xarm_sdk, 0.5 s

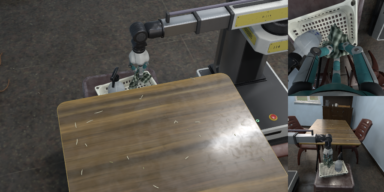R 71 -708 658, 0 1 -100, 57 82 1, 6, tips 0 -9 146, 12 5 146, -8 7 146. Camera 1355 -1041 1935, -65 18 -73, 26 97 1
arm.set_servo_cartesian([70.9, -707.6, 657.8, 179.6, -0.4, 145.5])
arm.set_gripper_position(34)
arm.move_thumb(0.0, -8.6, 145.9)
arm.move_index(12.0, 4.9, 146.0)
arm.move_middle(-8.0, 7.4, 146.2)

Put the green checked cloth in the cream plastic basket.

arm.set_servo_cartesian([70.9, -707.8, 599.9, 179.5, -0.4, 145.5])
arm.set_gripper_position(138)
arm.move_thumb(0.0, 14.5, 131.4)
arm.move_index(-18.0, -10.2, 123.5)
arm.move_middle(20.6, -11.9, 121.8)
